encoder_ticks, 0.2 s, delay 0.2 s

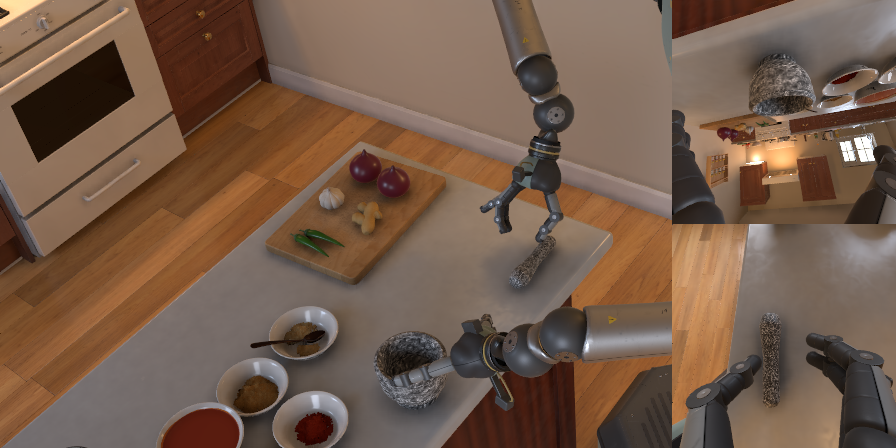R joints 101 30 -129 132 -29 -37 -150, 430 -19 83, 38 42 -83, 77 -63 3, 51, tips 0 -35 145, 23 33 146, 0 33 146, -23 103 129. L joints 45 69 -48 91 -45 15 -47, 639 329 158, 52 -61 -60, 83 52 20, 126, tips 0 102 125, 23 -103 128, 0 -103 128, -23 -103 128. Torso joints 852. Camera 668 1390 1374, 7 -76 -64, -98 7 -18
3194,2395,577,3547,1722,1631,338,51,0,-35,145,23,33,146,0,33,146,-23,103,129,2556,2831,1503,3087,1539,2220,1512,126,0,102,125,23,-103,128,0,-103,128,-23,-103,128,852

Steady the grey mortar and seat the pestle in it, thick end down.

3196,2407,573,3575,1719,1612,340,47,0,-32,145,23,31,146,0,31,146,-23,102,129,2555,2818,1498,3077,1542,2214,1504,126,0,98,130,23,-97,132,0,-97,132,-23,-97,132,852
